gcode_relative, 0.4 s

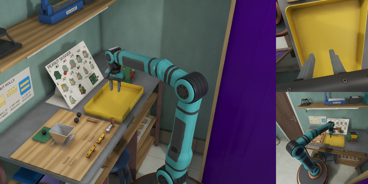R 417 350 140, 1 0 -100, 24 97 0, 36. Base. Camera -1182 163 1146, 84 3 -54, 5 -100 2

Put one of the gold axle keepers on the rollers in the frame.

G91 G1 X-108.6 Y19.6 Z-15.1 A0.2 B-0.3 C-1.0 S35.8
